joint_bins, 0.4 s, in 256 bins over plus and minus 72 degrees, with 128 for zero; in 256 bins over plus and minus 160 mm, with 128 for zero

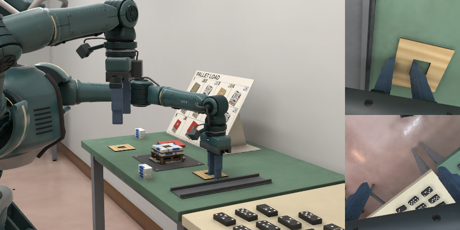R joints 146 50 -115 111 -51 98 -124, 353 -221 272, 0 0 -100, 0 100 0, 110. L joints 86 30 -89 70 -93 87 -113, 572 190 14, 0 0 -100, -47 88 0, 26. Torso joints 301. Base. Camera 508 -1239 456, -5 98 -18, 100 5 0

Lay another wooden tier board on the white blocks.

128 128 128 128 128 128 128 255 132 131 129 132 130 132 129 38 128 128 128 128
